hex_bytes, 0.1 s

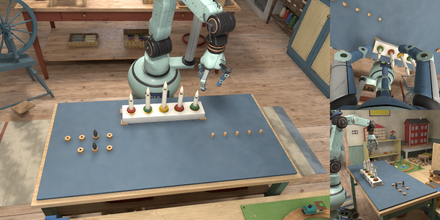R 217 629 834, 1 100 -1, -100 1 3, 70, tips 0 -43 147, 37 21 147, -37 21 147. Base. Camera 913, 4 69 72, 100 -6 0

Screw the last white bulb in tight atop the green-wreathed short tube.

done
